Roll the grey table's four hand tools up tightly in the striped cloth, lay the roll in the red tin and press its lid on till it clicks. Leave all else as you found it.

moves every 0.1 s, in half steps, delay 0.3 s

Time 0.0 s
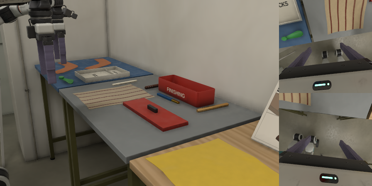C518 R429560464500600500546500411128e388500402 L409565567500600500547500412128e341509597

hold
R500496500 L500496500
R500486500e500486500 L500486500e500486500
R500474500e500472500 L500474500e500472500
R500462500e500462500 L500462500e500462500
R500454500e499458502 L500454500e501458498
R500450500e499456502 L500450500e500456497
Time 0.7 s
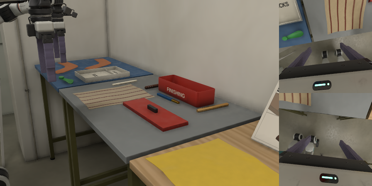C518 R429557464500600500546500411128e388499402 L409563567500600500547500411128e341508597

R500456500e499458502 L500456500e500458500
R500460500e500460500 L500460500e500460500
R500462500e500460500 L500460500e500460500
R500460500e500460500 L500460500e500460500
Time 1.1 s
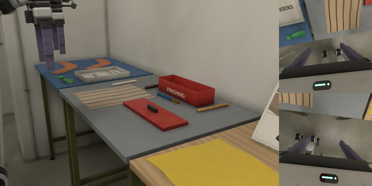C518 R429547464500600500546500411128e388490402 L409553567500600500547500411128e341499596

R500460500e500460500 L500460500e500460500
R500462500e500462500 L500462500e500460500
R500462500e500462500 L500462500e500462500
R500464500e501462498 L500464500e500462500
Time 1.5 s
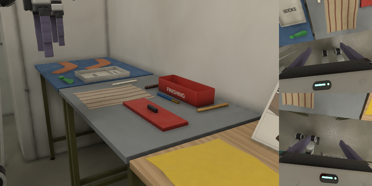C518 R429538464500600500546500411128e388481402 L409544567500600500547500411128e341490596

R500462500e500460500 L500462500e500462500
R500462500e500462500 L500462500e500462500
R500464500e501464498 L500464500e500462500
R500470500e502464497 L500470500e500464503
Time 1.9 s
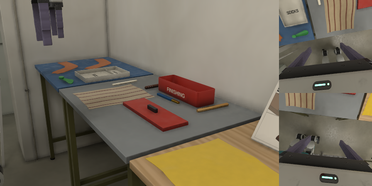C518 R429529464500600500546500411128e388472402 L409535567500600500547500411128e341481596

R500482500e501474498 L500482500e499474504
hold
hold
hold
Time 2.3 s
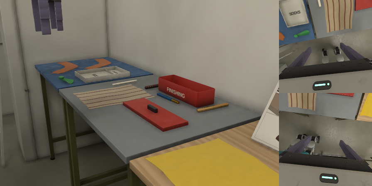C518 R429522464500600500546500411128e388464402 L409528567500600500547500411128e341473596

hold
hold
B501500499
B503500494
B506500485
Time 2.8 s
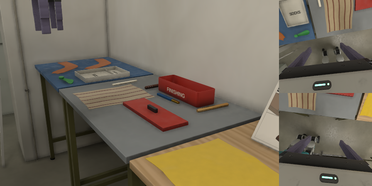C518 R429522464500600500546500411128e388463402 L409528567500600500547500412128e341472597

B510500476
R501500498 B515500467
R501500498 L503500500 B518499459
B521499452
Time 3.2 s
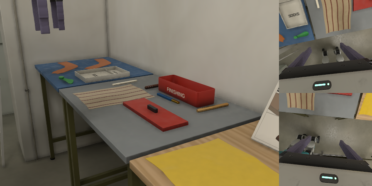C518 R429522461500600500544500410128e387463400 L413528565500600500544500410128e344472597

B524499446
L500500497 B527499440
R500500500 B529498434
L501500498 B531498429
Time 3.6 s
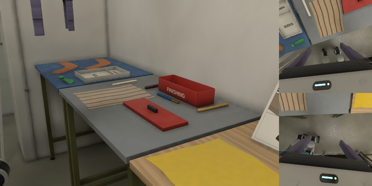C518 R432522448500600500531500405128e382463394 L429528553500600500531500405128e364472594

R500500497 B533497425
B534497423
B535497421
B535498420
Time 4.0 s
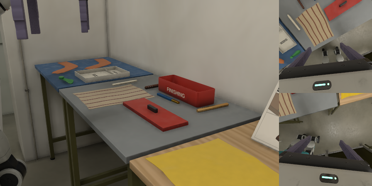C518 R431522428500600500511500401128e372463386 L451528531500600500511500401128e394472585

R498500499 B535498420
B534498421
B534497423
B533497426
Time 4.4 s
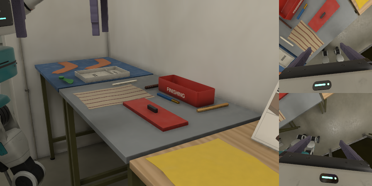C518 R426522404500600500486500401128e358463378 L471528499500600500486500401128e428472566

B531498431
B528499435
B525499441
B523499447
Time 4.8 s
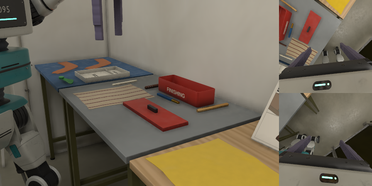C518 R416522383500600500463500407128e343463374 L481528466500600500464500407128e456472540

R500500500 B520499454
R502500501 B517499462
L500500503 B514499470
B510500478
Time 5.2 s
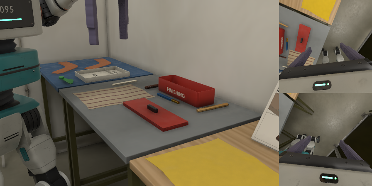C518 R404522370500600500448500415128e331463374 L484528440500600500448500415128e473472516

R502500501 B505500487
L500498503
R502498501 B501500504
B502500512
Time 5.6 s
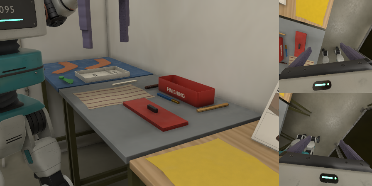C518 R399522364500600500441500420128e325463374 L483528427500600500441500419128e480472502

B503500519
B504500527
L500500503 B504500534
R502500501 B505501541
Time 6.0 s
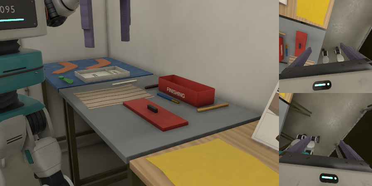C518 R402522365500600500442500418128e327463373 L485528429500600500442500418128e480472502

B506501547
B507500554
B508500560
R500500500 L500500500 B509500564
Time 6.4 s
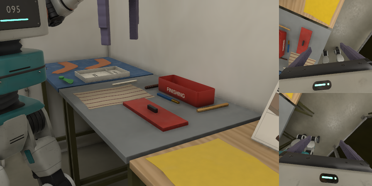C518 R418522368500600500452500412128e341463368 L493528441500600500452500412128e480472513

B509501568
B509501573
B509501576
B510501578
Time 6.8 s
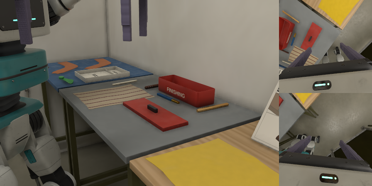C518 R443522377500600500469500405128e366462363 L503528463500600500469500405128e477472530

B510501580
R502500501 B510500581
L499500502 B510500582
B511501581
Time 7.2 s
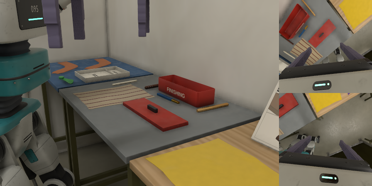C518 R471522395500600500492500400128e399462363 L509528493500600500493500400128e468472551

B511501580
B510501578
B509501575
B509501572
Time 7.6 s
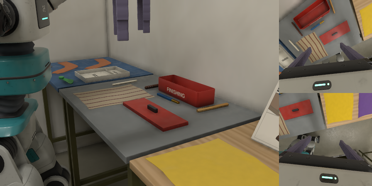C518 R496522420500600500518500402128e434462371 L508528524500600500518500402128e453472571

B509500568
B508500564
B507500558
B507500553
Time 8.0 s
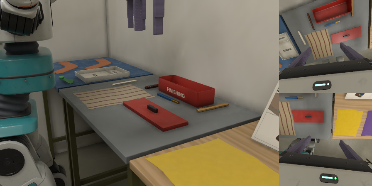C518 R512522448500600500540500408128e463462387 L499528552500600500540500408128e436472586

R500500497 B506500547
L503500500 B505501540
B504501533
B503500526
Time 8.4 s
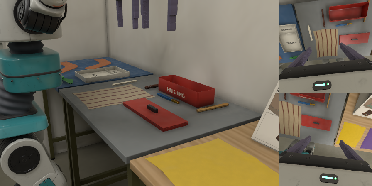C518 R519522471500600500555500417128e483462403 L489528572500600500555500417128e420472594

B502500518
R500500497 L502500497 B502500510
hold
hold
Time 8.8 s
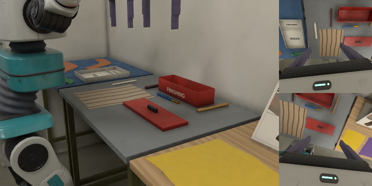C518 R522522484500600500563500422128e493463414 L482528582500600500563500422128e410472597

hold
hold
hold
L501518518501502498500
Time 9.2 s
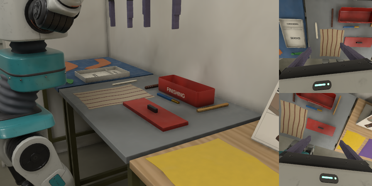C518 R522522485500600500564500423128e495463416 L482528582500600500564500423128e409472597

L502538537504502495460
L502558557505504494460
L503570572506506492460
L504576578504506491500
